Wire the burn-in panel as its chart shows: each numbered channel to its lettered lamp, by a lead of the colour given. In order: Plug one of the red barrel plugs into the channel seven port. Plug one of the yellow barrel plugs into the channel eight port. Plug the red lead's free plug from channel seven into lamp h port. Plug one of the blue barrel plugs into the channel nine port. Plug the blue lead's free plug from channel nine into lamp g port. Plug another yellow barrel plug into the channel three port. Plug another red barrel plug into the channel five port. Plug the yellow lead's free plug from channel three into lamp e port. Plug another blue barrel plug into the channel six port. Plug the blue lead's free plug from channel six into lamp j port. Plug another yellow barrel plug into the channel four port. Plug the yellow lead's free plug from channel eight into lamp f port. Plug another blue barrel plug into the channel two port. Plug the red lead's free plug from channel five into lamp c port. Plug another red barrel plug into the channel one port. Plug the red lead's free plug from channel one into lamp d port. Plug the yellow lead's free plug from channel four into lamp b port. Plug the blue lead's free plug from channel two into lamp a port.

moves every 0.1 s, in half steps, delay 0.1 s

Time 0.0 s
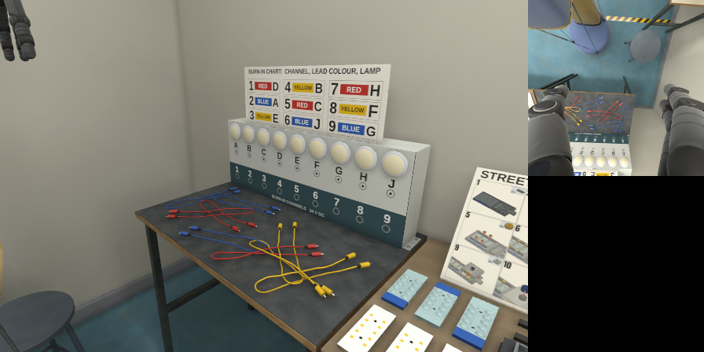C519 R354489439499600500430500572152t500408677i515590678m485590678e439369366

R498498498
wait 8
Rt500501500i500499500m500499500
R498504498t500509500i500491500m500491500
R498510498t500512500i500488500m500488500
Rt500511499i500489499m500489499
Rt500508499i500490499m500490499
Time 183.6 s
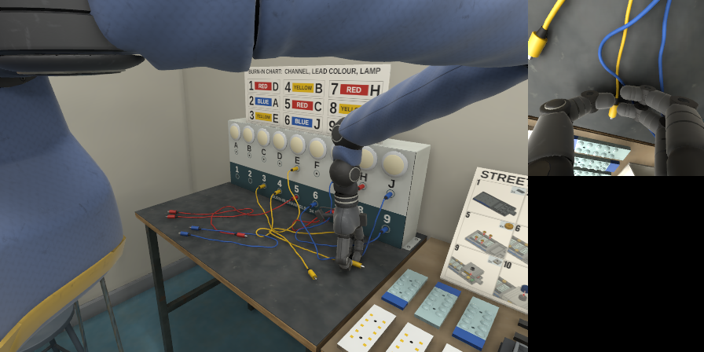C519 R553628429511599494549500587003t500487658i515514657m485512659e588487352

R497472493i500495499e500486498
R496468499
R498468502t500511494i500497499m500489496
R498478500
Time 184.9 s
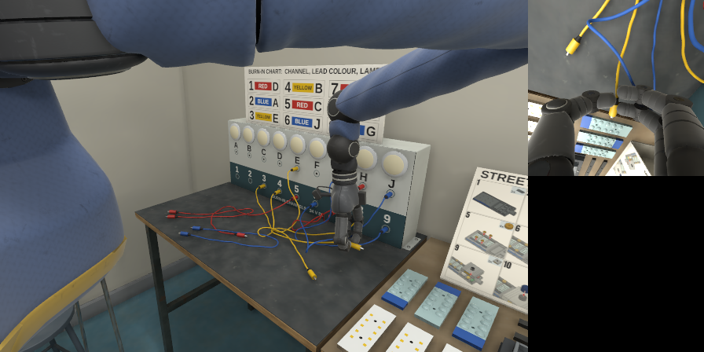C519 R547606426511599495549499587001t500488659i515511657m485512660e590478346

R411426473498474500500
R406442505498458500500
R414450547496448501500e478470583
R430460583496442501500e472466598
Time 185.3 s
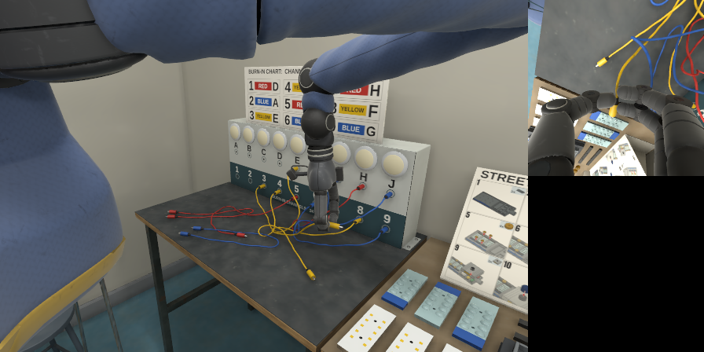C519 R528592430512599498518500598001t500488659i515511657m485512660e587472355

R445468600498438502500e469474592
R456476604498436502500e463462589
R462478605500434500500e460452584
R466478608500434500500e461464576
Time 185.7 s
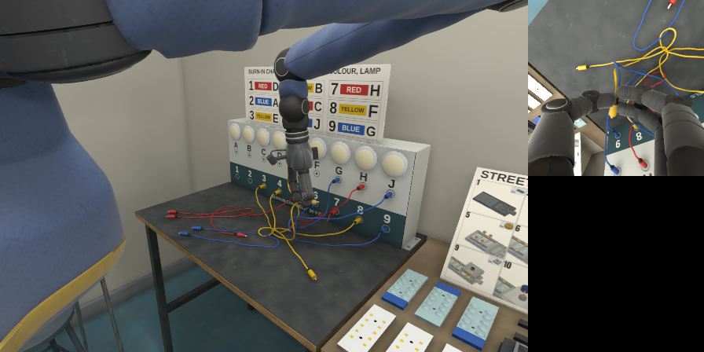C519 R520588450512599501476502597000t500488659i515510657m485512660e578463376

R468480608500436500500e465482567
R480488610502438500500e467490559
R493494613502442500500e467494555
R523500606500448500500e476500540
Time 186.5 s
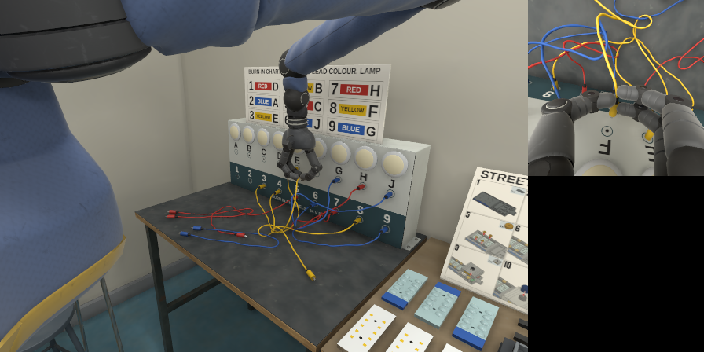C519 R527587492508599507419502559000t500488659i515510657m485512660e568462396

R516498515e500504502
R503496505e502506498
R500496500502500498500e502508498
hold
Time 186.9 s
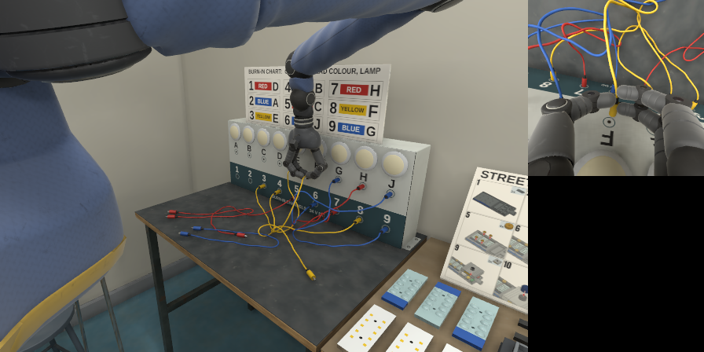C519 R529587493508599508419502559000t500488659i515510657m485512660e568462396

hold
hold
hold
R504498503502500498500
R511498508
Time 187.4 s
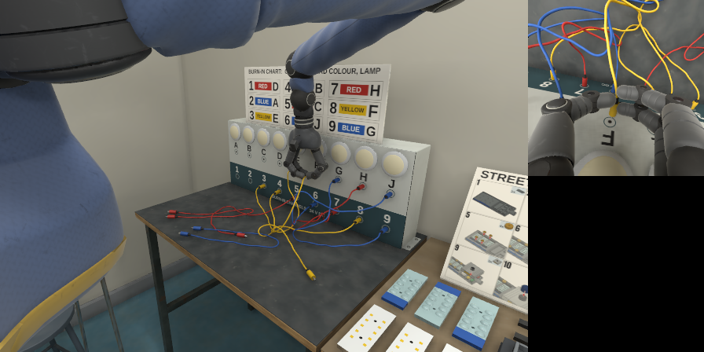C519 R530588494509599509419502559000t500488659i515510657m485512660e568462395

R512500510502500498500
R510500510
R508500510
R508496510
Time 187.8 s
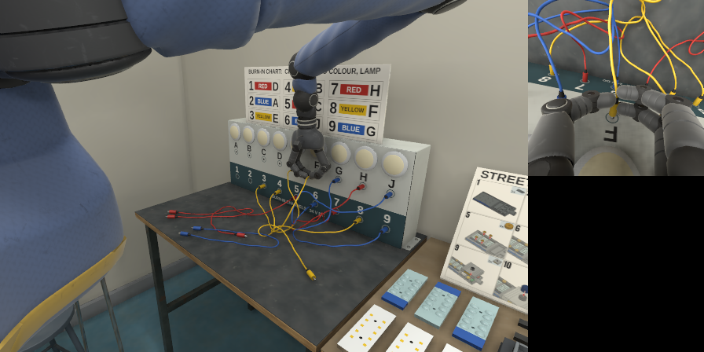C519 R532588496509599510419502559000t500488659i515510657m485512660e568463396

R508494510t500512492i500497499m500487494
R510496512
R510496512
R508496510
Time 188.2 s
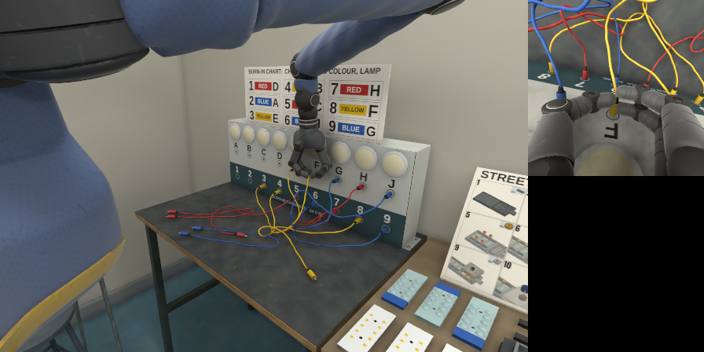C519 R534588498509599510419502559000t500489659i515509656m485512660e567463396

R502496502
R496496497
R495496495
hold
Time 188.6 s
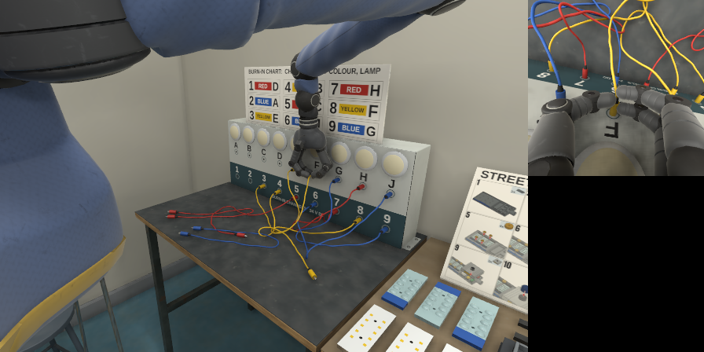C519 R534588498509599510419502559000t500489659i515509657m485512660e568463396

Rt500511493i500499500m500488495
Ri500498500m500487495
R496496497500502498500t500514490i500496498m500485493
R498498500507504493500t500517488i500493496m500483491
R501502504512506490500m500482491
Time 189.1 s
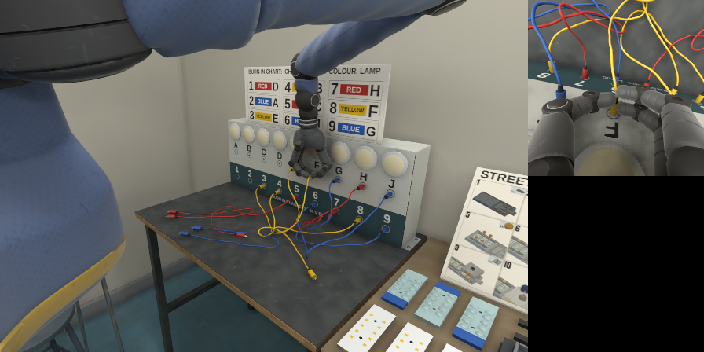C519 R534588498510599511420502560000t500489660i515509657m485512661e568463396

R505500507510504492500t500517488
R509498508e497500506
R510498510
hold
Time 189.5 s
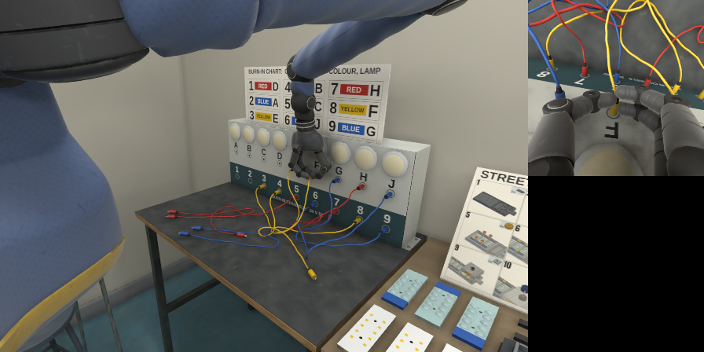C519 R534589498515598515421503561000t500489659i515508656m485513661e568463396

R505498505
R502498502
R500498500
hold
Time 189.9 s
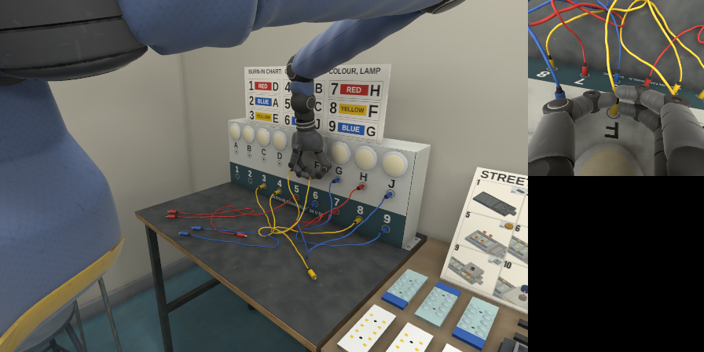C519 R534589498515598516421502561000t500489659i515508656m485512661e568463396

hold
Rt500515489i500495498m500484492
Rt500505494i500501500m500493495
Rt500494499i500508503m500503499
Rt500490500i500511503m500506499
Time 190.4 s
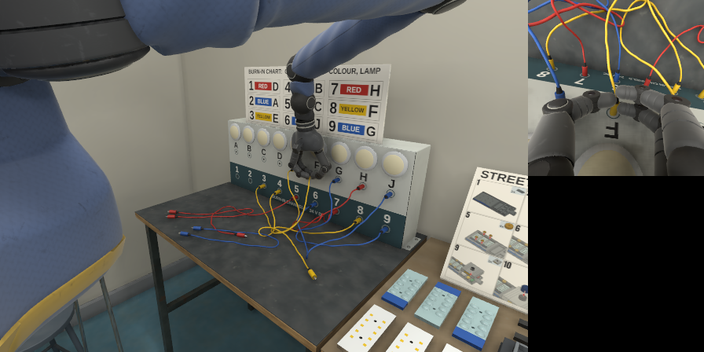C519 R534589498515598516421502561004t500487658i515512657m485514660e568463396

Rt500490501i500511504m500507500
Rt500493500m500506500
Rt500498500i500502501m500502501
hold
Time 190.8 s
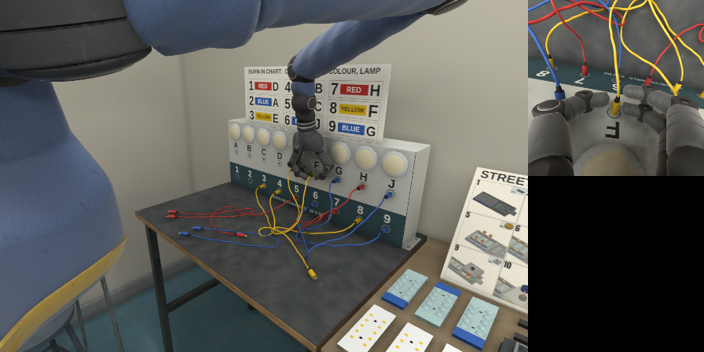C519 R534589498515598516421502561019t500478659i515520661m485520660e568463396

R486494489t500494500i500506500m500506500
R469492472
R450484452500492500500
R430474436498478502500t500498500e510484477
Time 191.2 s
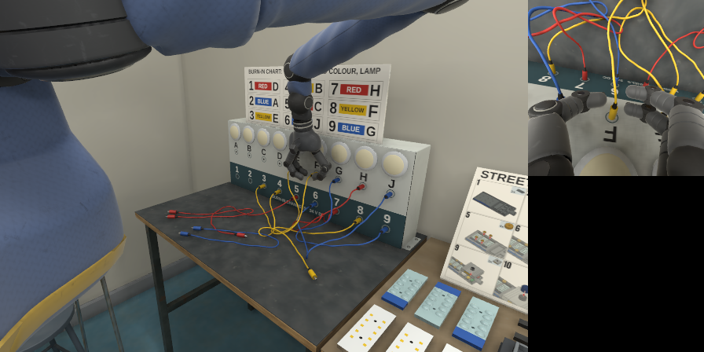C519 R527587491514598516418502558030t500473659i515526661m485525660e569462394

R414480435498462502500e510486479
R405504444498446502500e506502491
R402526457496436501500e499512506
R401536474495430503500e493516517
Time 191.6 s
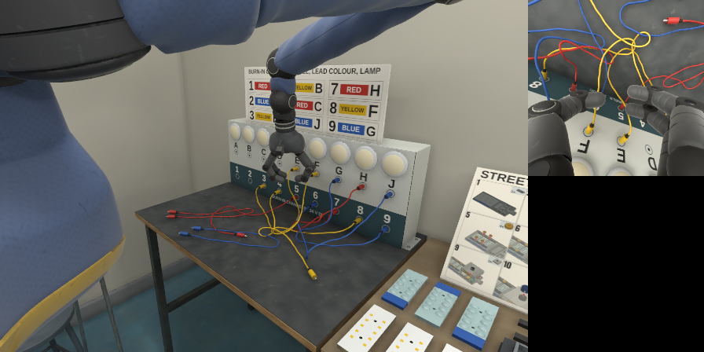C519 R509588481508598519404503527031t500472659i515526661m485526660e570461392

R401536486495428503500
R402536492496426501500
R403536494496424501500e476520542
R405534499496424501500e469516549
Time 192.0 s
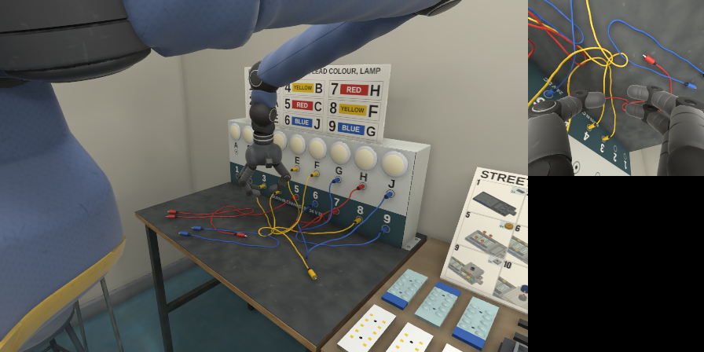C519 R489597479498599517404503472031t500472659i515526661m485526660e565464401

R405536499496424501500e461518556
R405538499496426501500e454520561
R403538498496428499500e447518565
R401538498498430500500e439516568
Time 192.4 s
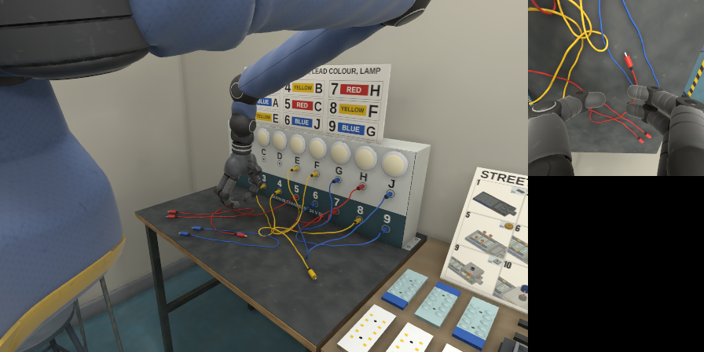C519 R468605479490599510434501425031t500472659i515526661m485526660e554467415

R399540497498432500500e430518570
R399542497498438500500e424524571
R407540497498450500500e431526563
R427536499500466498500e444526549
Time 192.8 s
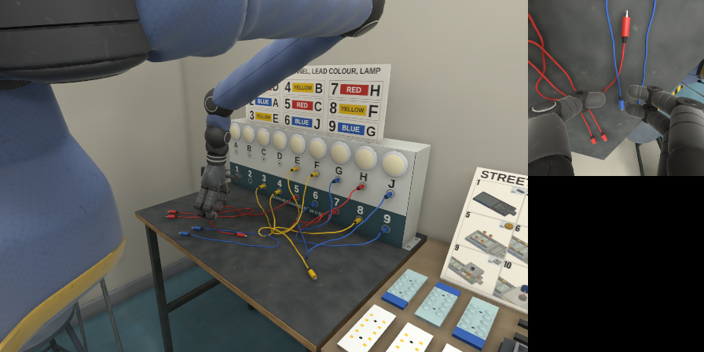C519 R447615478488599503474500404031t500472659i515526661m485526660e537470431

R449526499502480500500e464522530
R470514496
R486504497500498500500
hold
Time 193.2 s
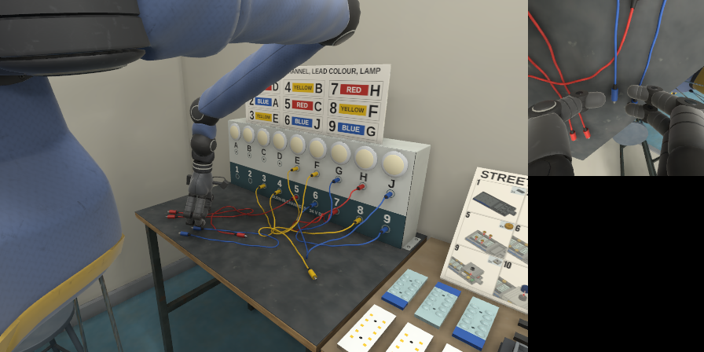C519 R440619478488599502483500402031t500472659i515526661m485526660e531473435

R496498499
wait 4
R498498498
hold
hold
R498498500
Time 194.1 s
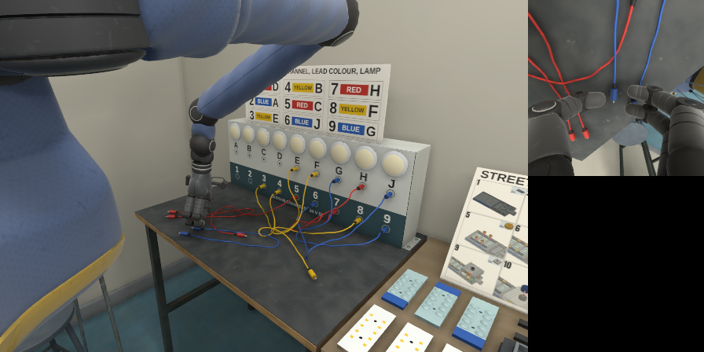C519 R439619478488599502483500402031t500472659i515526661m485526660e531473435

hold
R500502500t500506500i500495499m500496500
R504522503500494500500i500494499m500495500
R509542506500490500500t500506500
R507542505500492500500t500499500i500499500m500501500
R502532500t500501498i500498499m500498499
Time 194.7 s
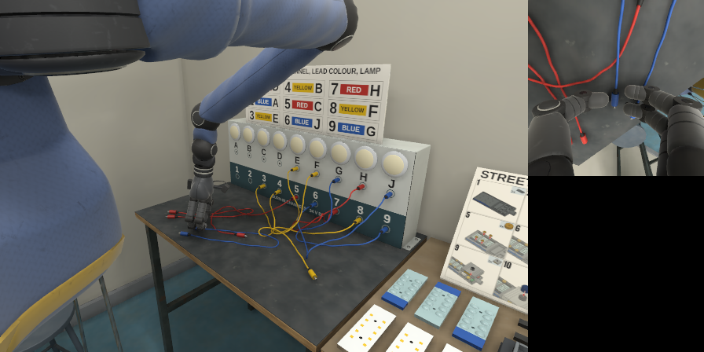C519 R441626479488599501488499401020t500478659i515521660m485522660e531478436

R498518500t500501500i500498500m500497500
R498510500t500502499i500498500m500497499
R498508500t500506498i500495500m500494498
Rt500509495i500491498m500492496
